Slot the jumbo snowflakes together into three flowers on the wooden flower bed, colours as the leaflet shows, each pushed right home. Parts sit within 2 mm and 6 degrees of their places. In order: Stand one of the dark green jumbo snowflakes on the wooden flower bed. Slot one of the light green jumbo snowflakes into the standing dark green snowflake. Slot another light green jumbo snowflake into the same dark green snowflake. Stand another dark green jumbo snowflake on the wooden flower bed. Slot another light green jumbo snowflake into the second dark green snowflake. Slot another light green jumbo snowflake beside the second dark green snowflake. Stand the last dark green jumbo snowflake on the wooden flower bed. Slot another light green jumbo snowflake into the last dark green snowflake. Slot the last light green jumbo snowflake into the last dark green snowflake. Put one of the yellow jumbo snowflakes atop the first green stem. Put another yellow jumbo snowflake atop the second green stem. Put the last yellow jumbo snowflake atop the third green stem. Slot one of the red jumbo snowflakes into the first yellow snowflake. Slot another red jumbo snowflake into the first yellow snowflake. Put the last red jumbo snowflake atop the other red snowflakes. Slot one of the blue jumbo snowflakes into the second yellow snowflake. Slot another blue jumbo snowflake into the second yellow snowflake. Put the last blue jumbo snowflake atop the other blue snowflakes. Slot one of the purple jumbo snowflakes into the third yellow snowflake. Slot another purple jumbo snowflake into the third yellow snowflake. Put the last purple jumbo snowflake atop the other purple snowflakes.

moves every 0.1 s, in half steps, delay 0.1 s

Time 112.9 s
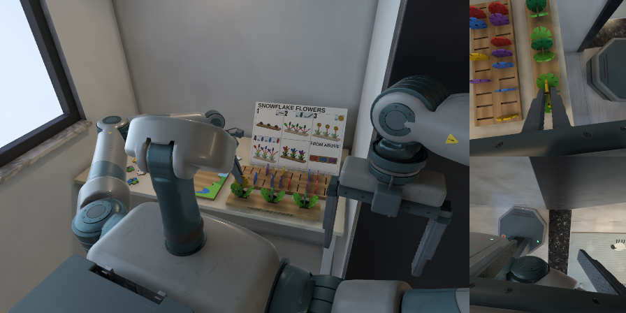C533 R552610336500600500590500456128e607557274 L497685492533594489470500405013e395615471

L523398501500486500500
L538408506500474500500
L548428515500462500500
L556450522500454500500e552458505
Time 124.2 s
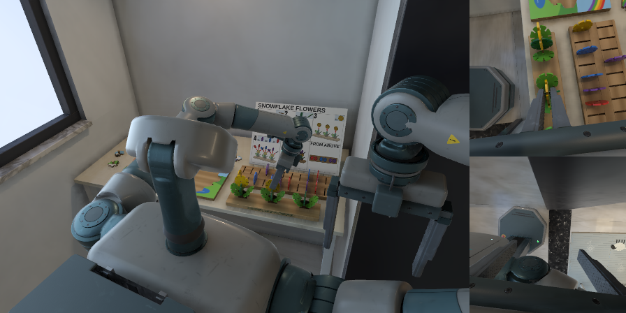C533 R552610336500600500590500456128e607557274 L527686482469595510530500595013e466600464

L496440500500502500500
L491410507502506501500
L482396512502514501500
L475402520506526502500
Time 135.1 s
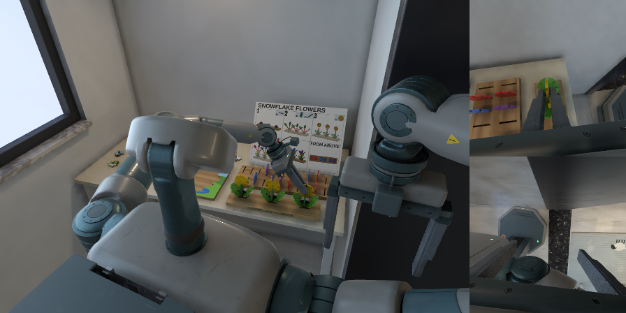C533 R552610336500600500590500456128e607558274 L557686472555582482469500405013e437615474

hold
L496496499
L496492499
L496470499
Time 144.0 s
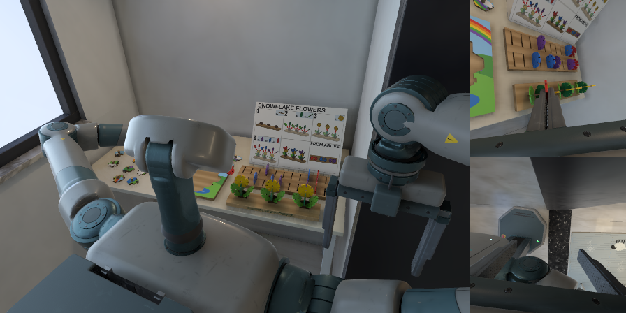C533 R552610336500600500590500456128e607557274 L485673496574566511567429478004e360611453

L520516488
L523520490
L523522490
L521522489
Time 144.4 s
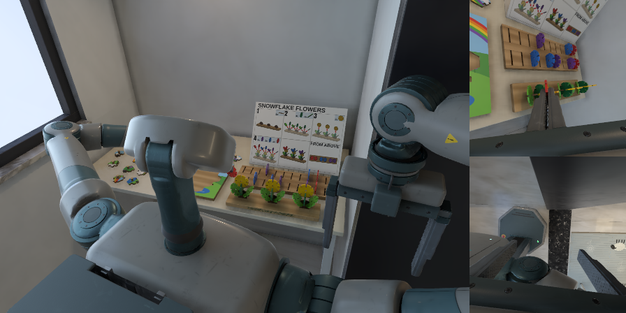C533 R552610336500600500590500456128e607557274 L488675495574566511567429478004e362611455

L514516491
hold
hold
hold
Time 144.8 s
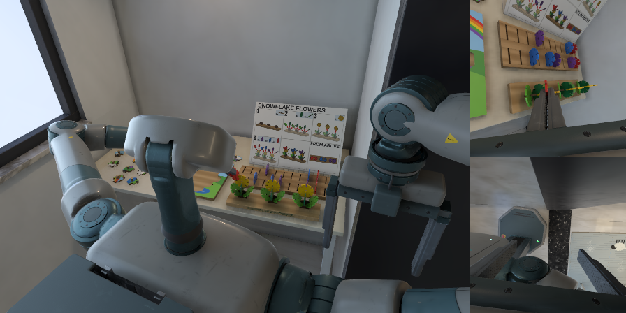C533 R552610336500600500590500456128e607557274 L491678494574566512567429478004e364611457

L501500498
hold
L503504497
L508510497
L509512495
L508512497
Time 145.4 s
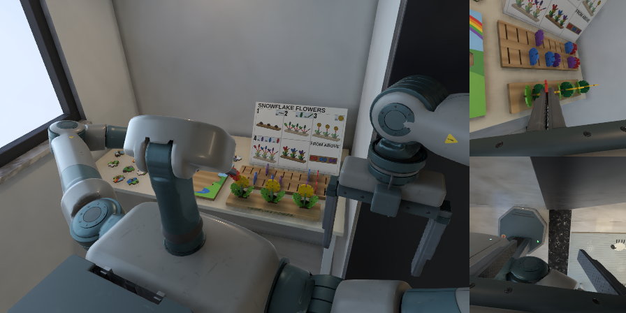C533 R552610336500600500590500456128e607557274 L491678494574566512567429478004e364611457

hold
L503508497
hold
hold
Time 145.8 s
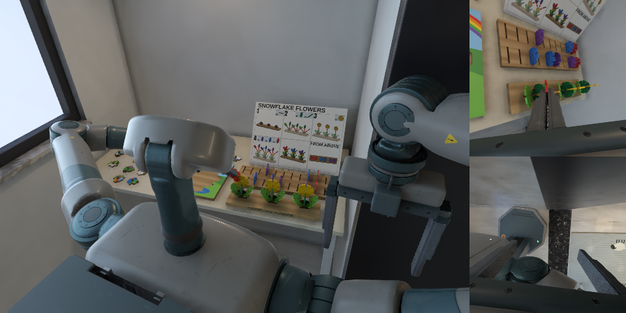C533 R552610336500600500590500456128e608557274 L492679493574566512567429478004e365612457

hold
L498500499
L498498499500500500514
L498498499500500500509
hold
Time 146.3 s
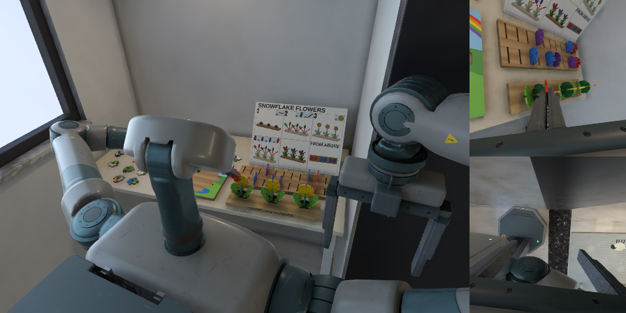C533 R552610336500600500590500456128e607557274 L492679493574566512567429478012e365612457

hold
hold
L498496499
L494492500
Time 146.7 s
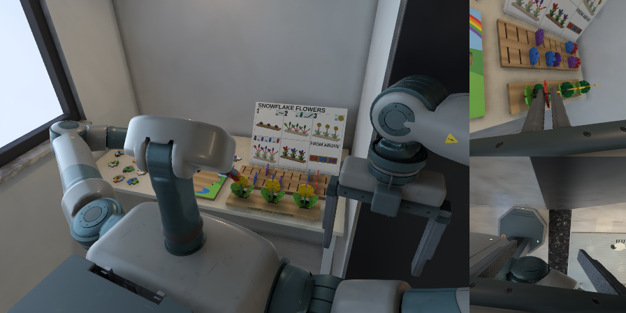C533 R552610336500600500590500456128e607557274 L492679493574566512567429478013e365612457

L479476505
L460454510
L437428518e452488464
L430412526
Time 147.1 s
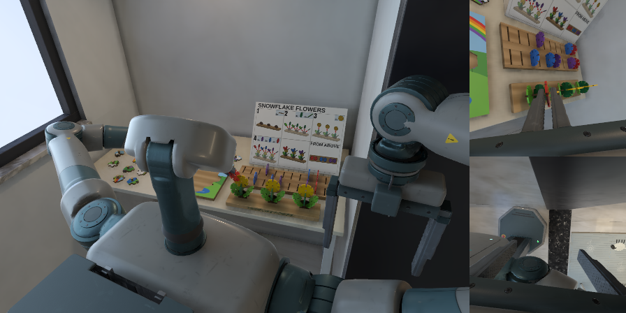C533 R552610336500600500590500456128e608557274 L488675495574566512567429478013e362611456

L472412528
L528428526
L590460518
L624486512501500503500e608460564
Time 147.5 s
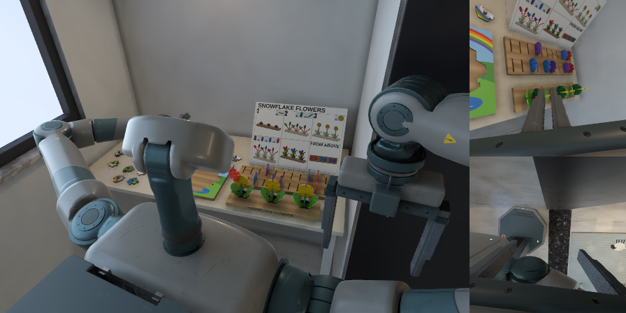C533 R551610336500600500590500456128e607557274 L484663499574566512567429478013e358609452

L640508504503500510500e632452569
L642516500507498516500e649442565
L641520497509498525500e672430559
L639524497513498533500e689426549
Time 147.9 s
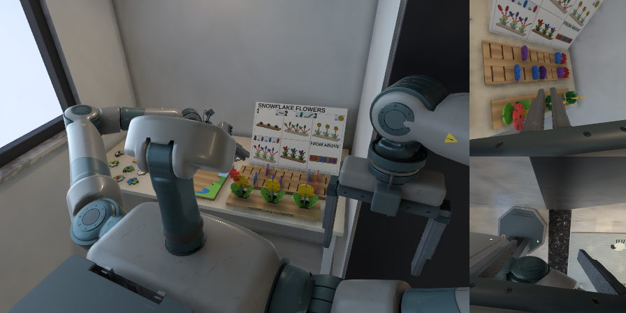C533 R552610336500600500590500456128e607557274 L506664501570570512571433477013e377602463

L639526497513500537500e705428536
L637530496514500540510
L634530497514498540500
L633534496516498541500
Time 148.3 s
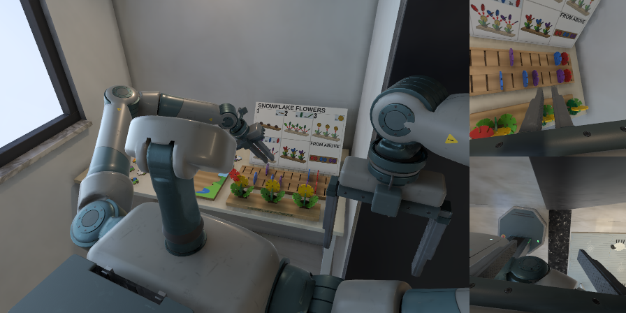C533 R552610336500600500590500456128e607557274 L529669500555582517582450473023e408590469

L633534496516498541500
L633538496514498540500
L630544497514498540500
L626550496514500540500
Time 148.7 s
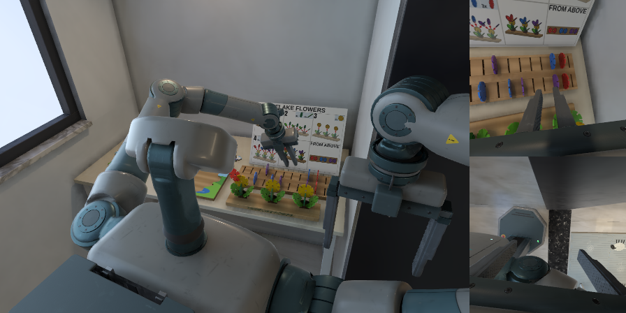C533 R552610336500600500590500456128e607557274 L550675500535591524592473471023e443587468

L618560495514500540500
L605568494514500536500
L578570494511500526500
L547566495
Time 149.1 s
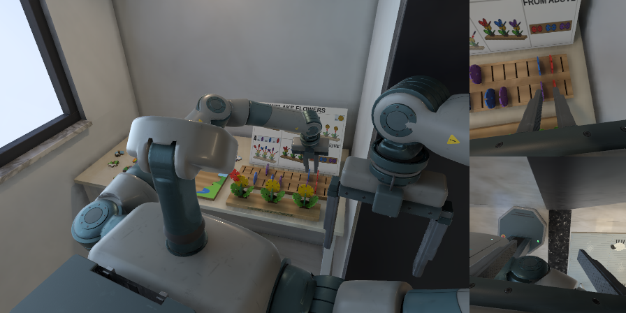C533 R552610336500600500590500456128e607557274 L570685500515594530595495469023e477597457

L520550499
L504534501
L500518500
L498508499
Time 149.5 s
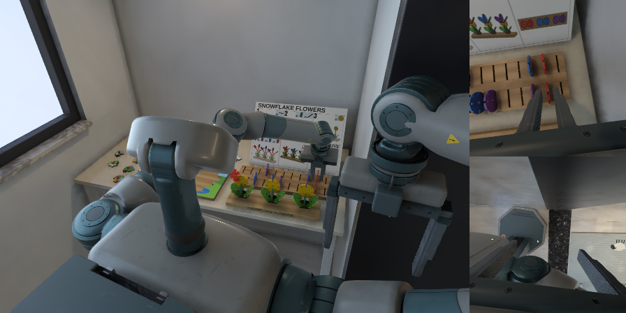C533 R552610336500600500590500456128e607557274 L574693500511594532595500469023e489606452

hold
hold
hold
hold
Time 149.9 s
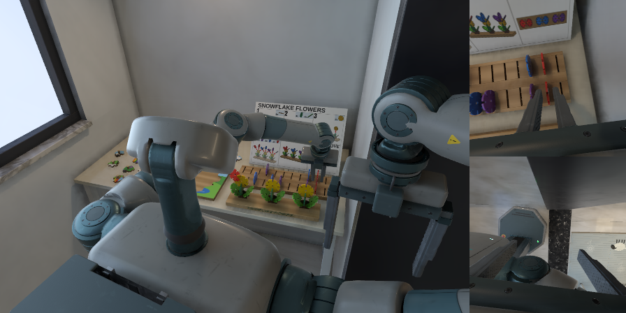C533 R552610336500600500590500456128e607557274 L574694500511594533595500469023e489607452

hold
hold
L496496500
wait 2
L496498499
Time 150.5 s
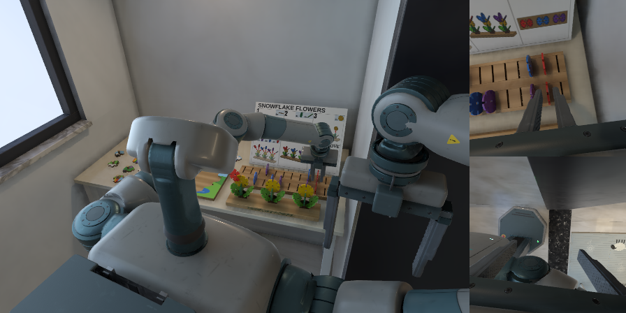C533 R552610336500600500590500456128e607557274 L574694500511594533595500469023e489607452

hold
hold
L496518499
L496538499
L496554499
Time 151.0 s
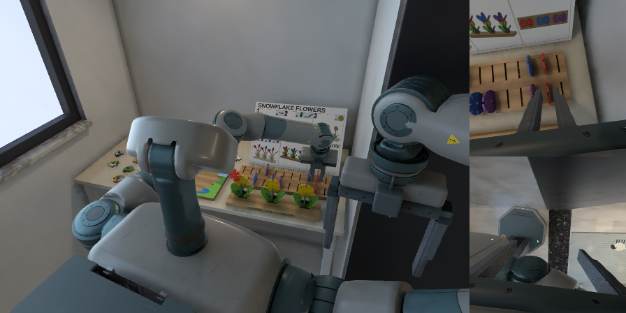C533 R552610336500600500590500456128e607557274 L574695500511594533595500469023e488607452

L496554499
L498540499
L498524499
hold
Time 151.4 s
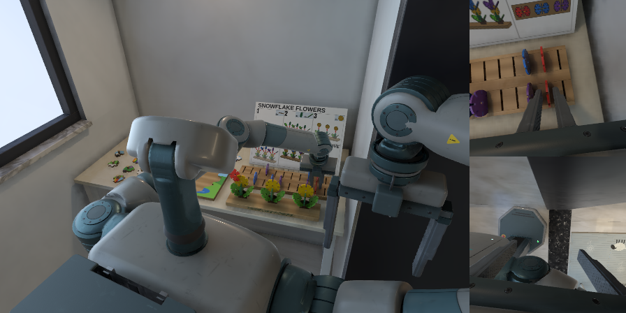C533 R552610336500600500590500456128e607557274 L574703500511594533595500469023e489612452

L496502499
hold
L496498499500500500478
hold
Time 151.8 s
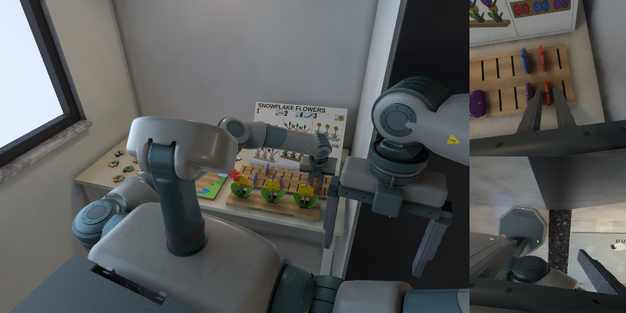C533 R552610336500600500590500456128e607557274 L574704500511594533595500469023e490614452

hold
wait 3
L496478499
L494456498
L489420496
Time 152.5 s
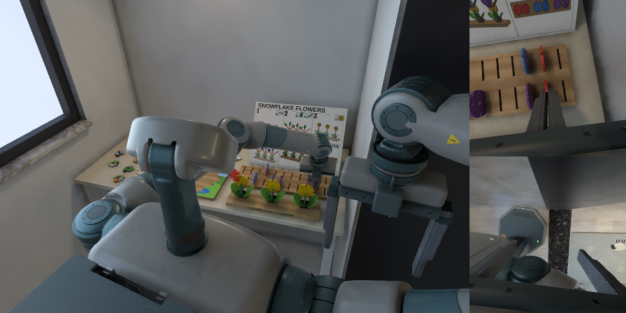C533 R552610336500600500590500456128e607557274 L574704500511594533595500469004e490613452

L475396492500500504500
L453390484504500517500
L428396476509500532500
L408412470512498541500
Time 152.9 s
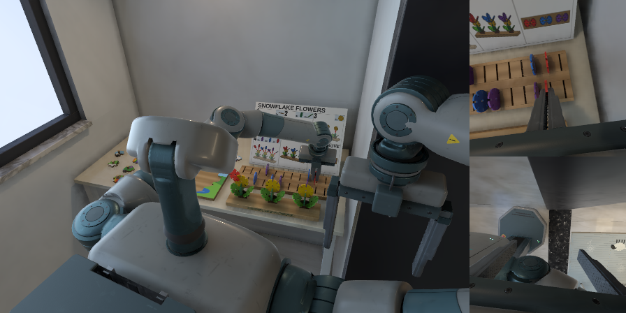C533 R552610336500600500590500456128e607557274 L571690499509594533595502469004e486603453

L397422468514498546500
L389432465513498548500
L383436465513500548500e489450489
L380442466513500548500e488460493
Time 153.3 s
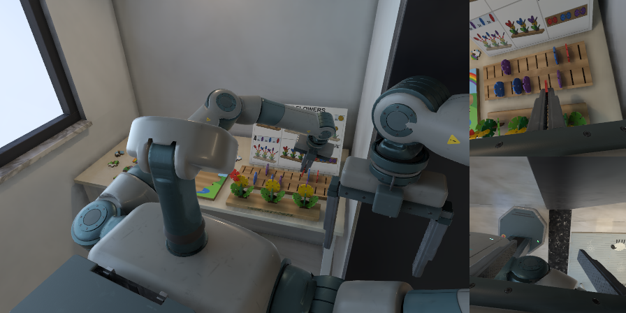C533 R552610336500600500590500456128e607557274 L556677494488591540592526470004e485589450

L378446467513500548500
L375454468515498549500
L374462470515498549500
L374480476515498544500
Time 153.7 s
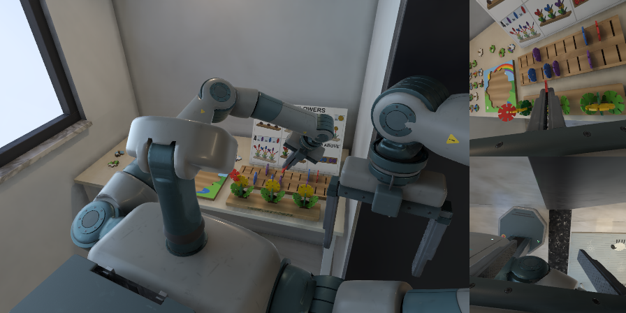C533 R552610336500600500590500456128e607557274 L538668489466581547582550473004e482581449

L377498486512498539500
L393518494507498526500
L415530503
L441532507
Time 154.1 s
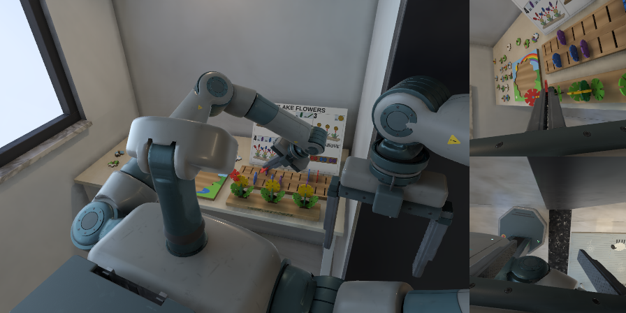C533 R552610336500600500590500456128e607557274 L519667486449568553569569478004e479577448

L461528506
L474520505
L481514503
hold
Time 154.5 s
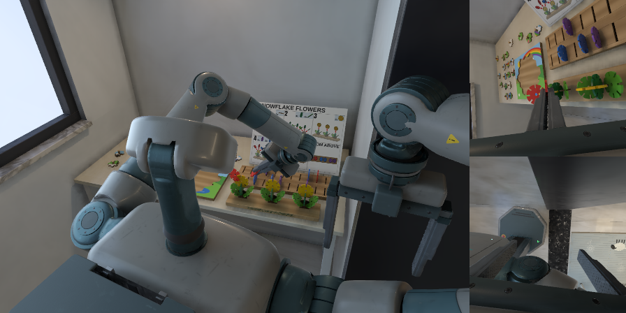C533 R552610336500600500590500456128e607557274 L511671487447567552568570478004e476579451

hold
hold
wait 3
L489502500
L481508503e489512513
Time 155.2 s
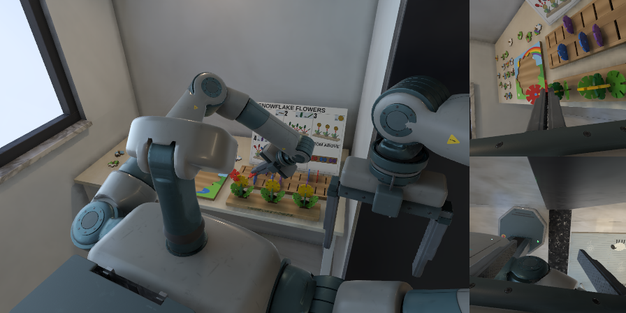C533 R552610336500600500590500456128e607557274 L510673488447567552568570478004e475579452

L474516507e480522522
L471520508e477526525
L471524508e480526522
L476522506e487522516
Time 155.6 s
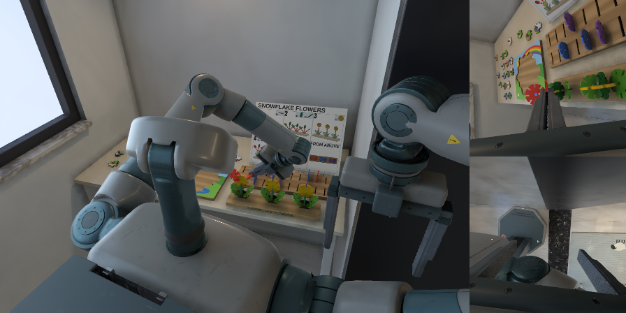C533 R552610336500600500590500456128e607557274 L507675488447567552568570478004e472581455

L481516503
hold
L494504500500500500500
hold
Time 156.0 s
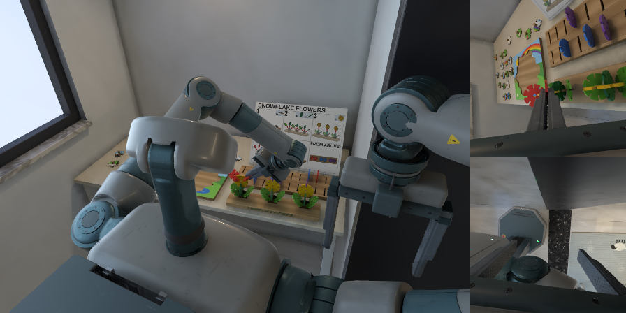C533 R552610336500600500590500456128e607557274 L504678489447567553567570478004e470583457

hold
L496504500
L493506502
hold
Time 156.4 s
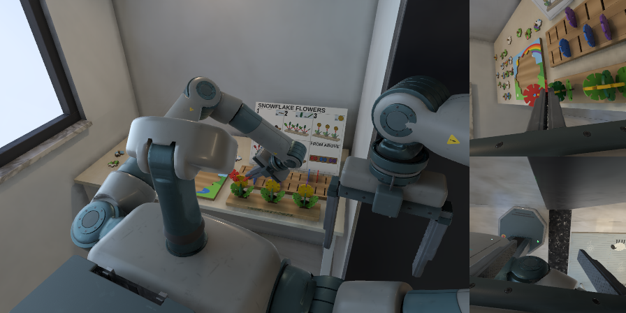C533 R552610336500600500590500456128e607557274 L504678489447567553567571478004e470583457

hold
hold
hold
hold
L494504500
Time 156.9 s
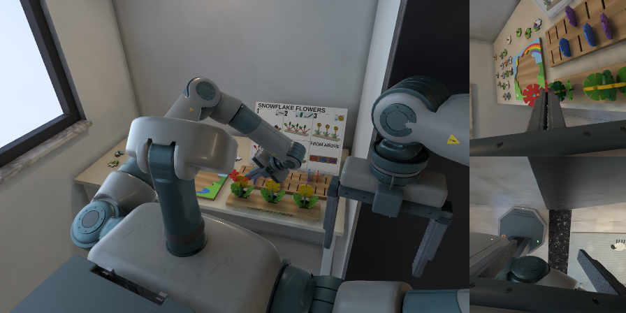C533 R552610336500600500590500456128e607557274 L504679490447567553567571478004e470584457

L491508501
hold
hold
hold
hold
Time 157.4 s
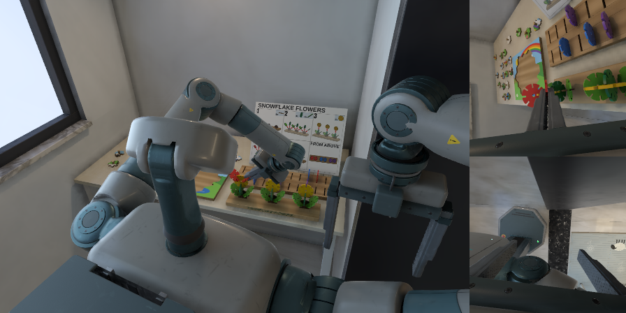C533 R552610336500600500590500456128e607557274 L503679490447567553567571478004e470584457

L498500499
L499498497500500500515
L499496497500500500509
hold
L498496499
